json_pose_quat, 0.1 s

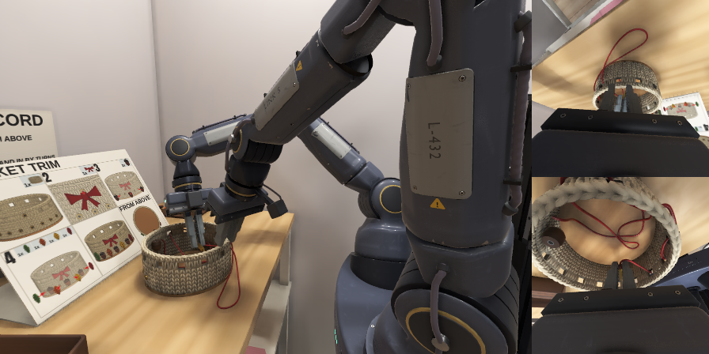R 497 -4 75, -30 30 -91, -70 -71 0, 7. L 410 38 115, 36 -23 -90, 54 84 1, 19. Base. Camera 213 520 347, 22 -95 -20, -97 -23 1
{"right": {"position": [0.497, -0.004, 0.075], "rotation": [0.081, -0.904, 0.369, 0.201], "gripper": 0.007}, "left": {"position": [0.410, 0.038, 0.115], "rotation": [0.211, 0.277, 0.936, -0.060], "gripper": 0.019}, "base": [0.000, 0.000, 0.000]}

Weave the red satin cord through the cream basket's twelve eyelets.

{"right": {"position": [0.496, 0.000, 0.072], "rotation": [0.050, -0.949, 0.228, 0.212], "gripper": 0.000}, "left": {"position": [0.400, 0.034, 0.106], "rotation": [0.214, 0.184, 0.958, -0.043]}}
